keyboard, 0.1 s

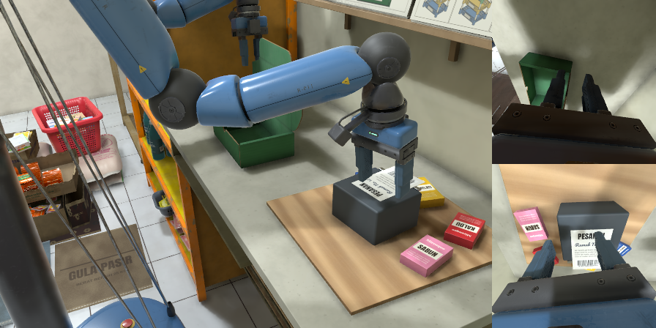R 214 409 651, 11 99 8, -62 0 78, 66. L -6 359 1267, 1 97 -22, 93 7 35, 31. Base. Camera 1401, -3 48 87, 100 6 0

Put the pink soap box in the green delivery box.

R> d15 f2 s21
